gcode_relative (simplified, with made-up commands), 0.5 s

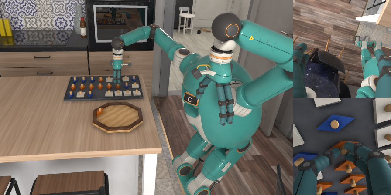R 419 -397 38, 2 5 -100, 42 91 5, 8, tips 0 -13 145, 12 12 147, -12 12 147. L 336 425 321, 0 0 -100, 0 -100 0, 126, tips 0 75 145, 12 -74 147, -12 -74 147. Base. Camera 752 968 702, -31 -82 -48, -94 34 3

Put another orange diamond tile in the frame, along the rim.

T1 G91 G1 X0.4 Y-0.3 Z-0.3 A0.0 B0.0 C0.0 S0.1
T1 M100 (thumb) 0.0 1.2 0.0
T1 M100 (index) 0.0 -1.6 0.1
T1 M100 (middle) 0.0 -1.1 0.0
